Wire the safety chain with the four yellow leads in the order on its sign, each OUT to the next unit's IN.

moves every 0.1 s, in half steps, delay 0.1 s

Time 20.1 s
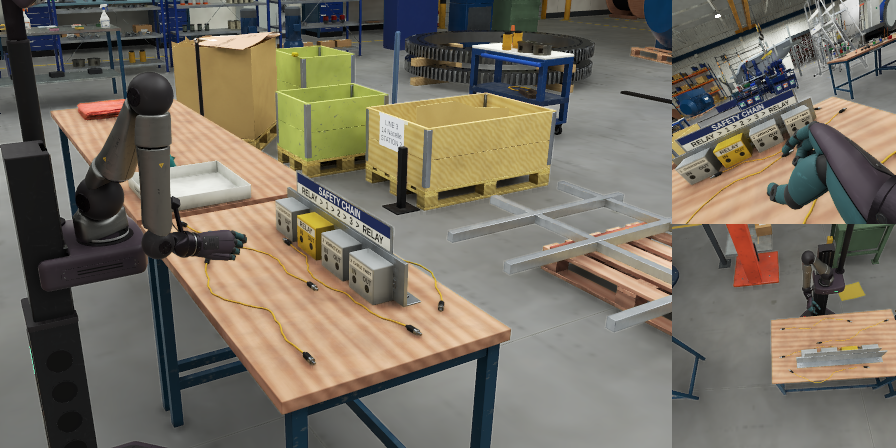C522 R431682677514550585599487491031t515515625i515578625m506544575r490540566l478539560e397576637

R515548648472462512500
R513546642474464511500
R506540628476470510500
R503532605482476508500
R500522578484482504500
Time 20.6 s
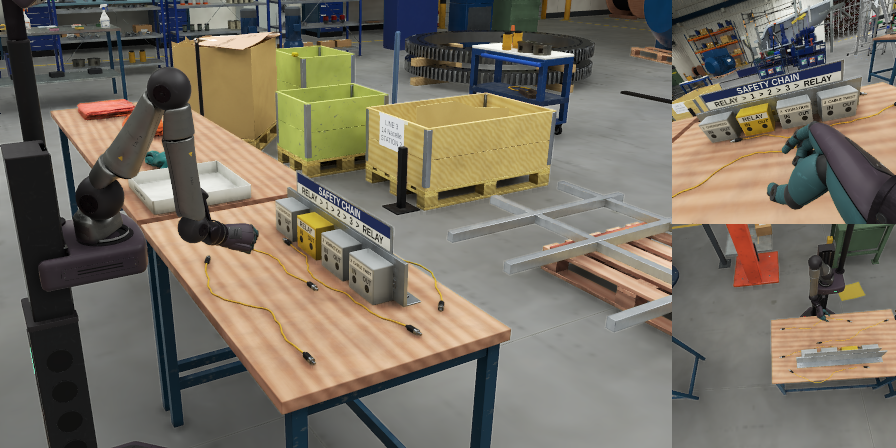C522 R433692704489564576598495518031t515515625i515578625m506544575r490540566l478539560e404576653

R498516553490488502500
R499508533494492500500
R498506520496496502500
R498504512
R499502507498498501500
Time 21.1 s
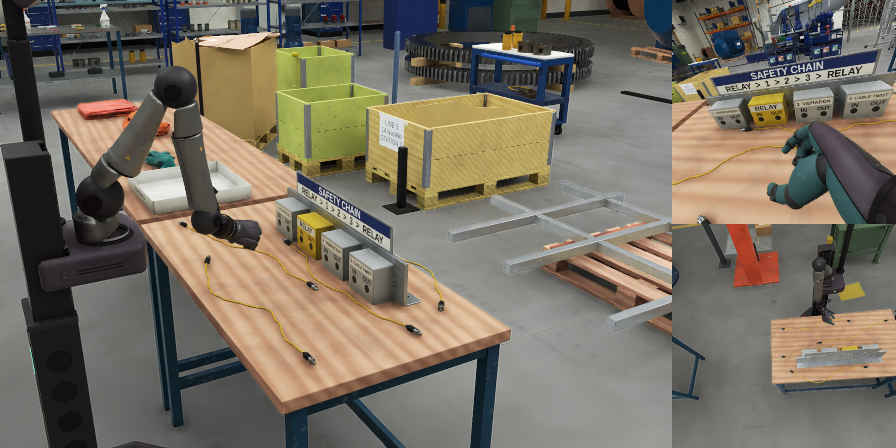C522 R433696715481569570596499527031t515515625i515578625m506544575r490540566l478539560e405577660

hold
hold
R498498501
hold
hold
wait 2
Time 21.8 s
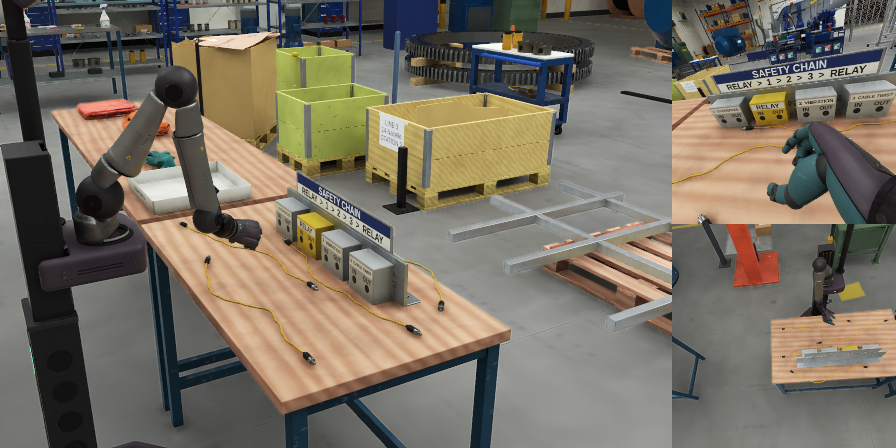C522 R433696716480570569596500528031t515515625i515578625m506544575r490540566l478539560e405577661

hold
hold
R497498497
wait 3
R496500500t500499500i500501500
R485504506
R470510517498498501500
R445520534
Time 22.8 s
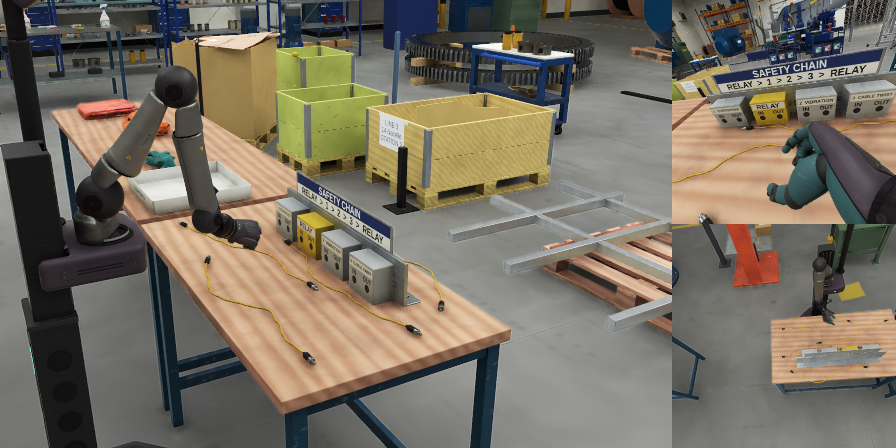C522 R432697717480570569596500528032t515515625i515579625m506544575r490540566l478539560e405577661

R421530549496496500500
R400540562496496500500
R388546569494494500500
R386552570494494500500
R391556566493494499500
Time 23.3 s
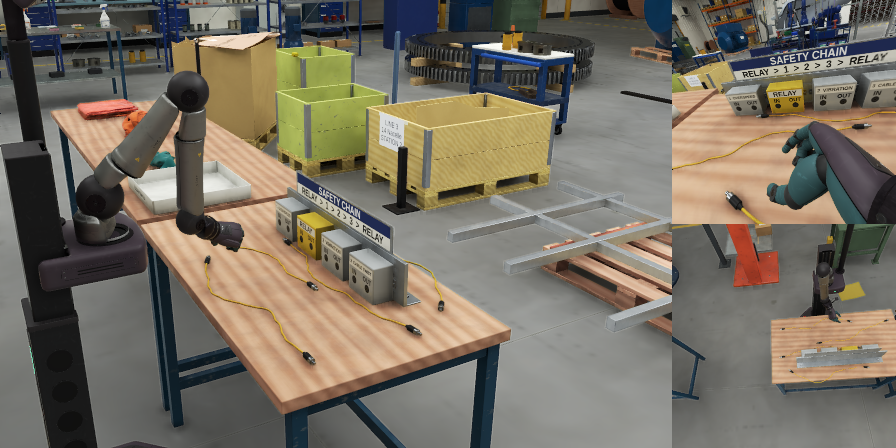C522 R416703727478571567595501530032t515514625i515579625m506544575r490540566l478539560e410581670

R408556554493494499500
R428554539493494499500
R456546523494494500500
R475538513496496500500
R489526505
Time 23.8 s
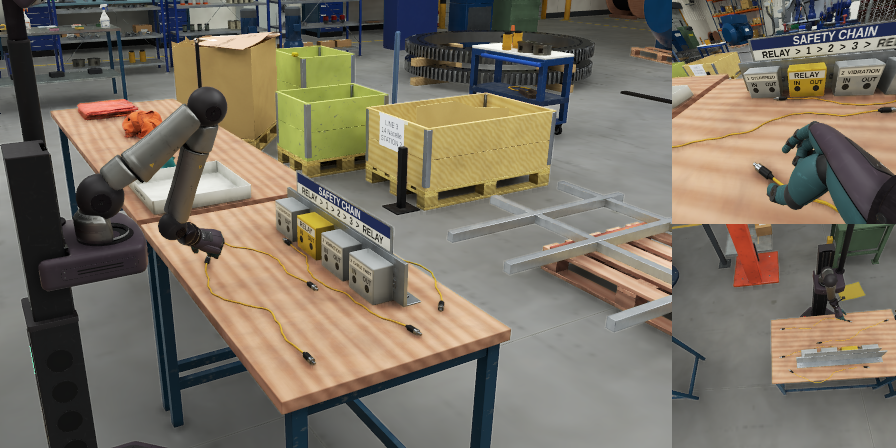C522 R402713736476574563594502534032t515514625i515579625m506544575r490540566l478539560e418594687

R496518500497498499500
R499512498
R499508498
hold
R499502498
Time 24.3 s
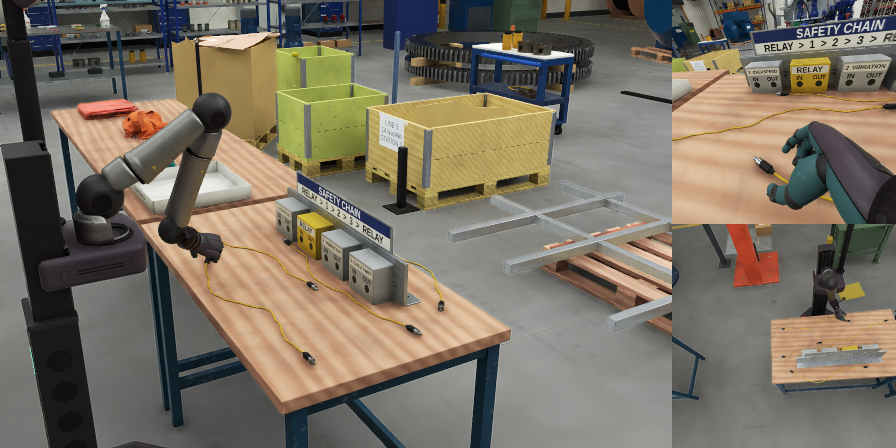C522 R401717736475575561594502535032t515514625i515579625m506544575r490540566l478539560e420598690

hold
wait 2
R498508512500498500500t500505500i500495500
R495516524
R493530540500496500500t500505500i500495500
R492538547501496502500t500505500i500495500
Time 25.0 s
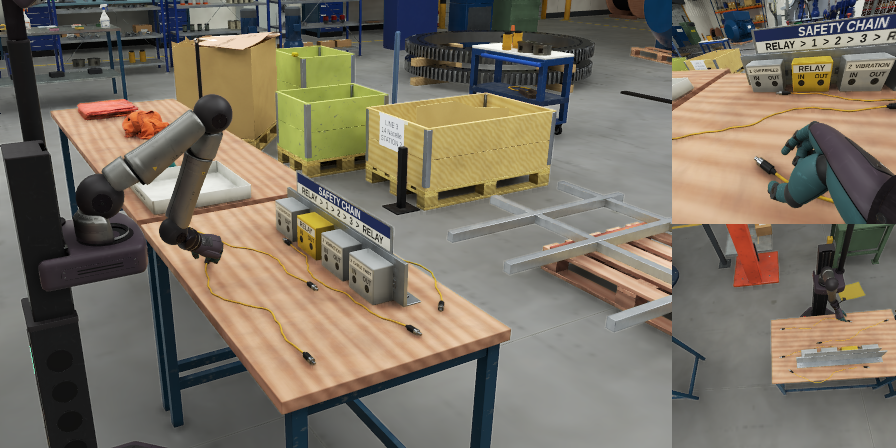C522 R401718738475575561593502536026t515518625i515575625m506544575r490540566l478539560e420600691

R494542542t500505500i500495500
R494540531t500505500i500495500
R496530517500498500500t500505500i500495500
Rt500505500i500495500
Rt500505500i500495500
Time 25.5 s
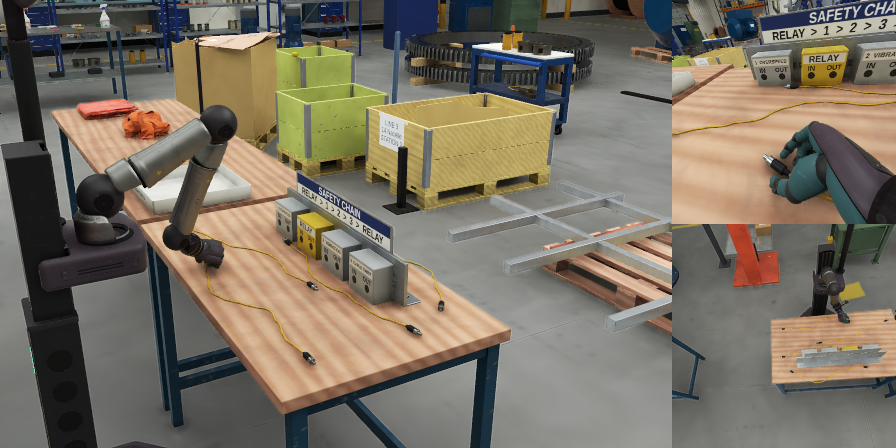C522 R400726745473575561593503537016t515525625i516568625m506544575r490540566l478539560e422608698

Rt500506500i500495500
Rt500505500i500495500
Rt500506500i500495500
Rt499506500i500494500
Rt500502499i500497499
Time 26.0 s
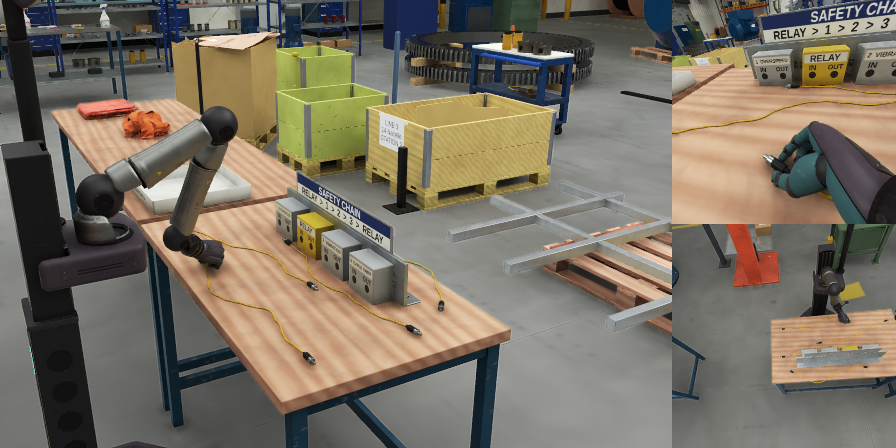C522 R400726745473575561593503538006t515532625i516563626m506544575r490540566l478539560e423609698

Rt500509497i501490497m500500498r500500498l500500499
Rt501516494i502483494m500500497r500500497l501500497
Rt502521492i503480492m500500497r500500497
Rm500500497r500500497l501501497
Ri504480492m500500497r500500497l501501497
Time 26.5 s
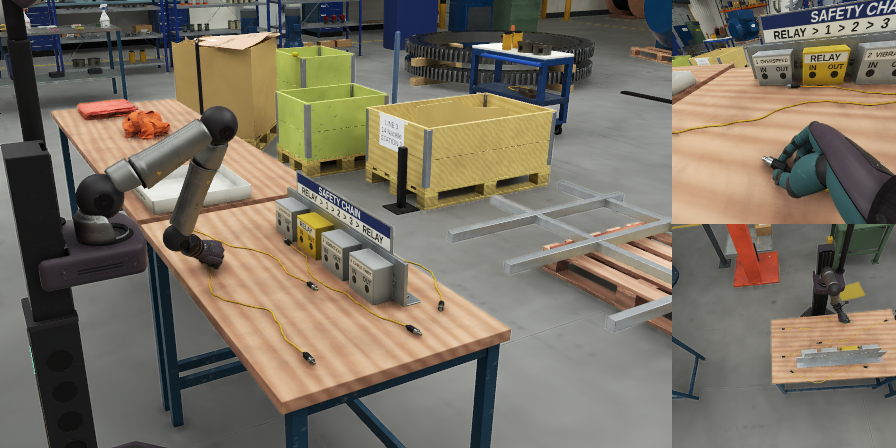C522 R400726746473575561593503538002t515535624i515561625m506544572r490540563l479539557e423609699

Rm500500497r500500497
Rm500500497r500500497l500500498
Rt501513496i500485495m500500497r500500497l500500498
Rt501507498i499490497m500500497l500500498
R499496498t502508498i500489497m500500497r500501498l500501498
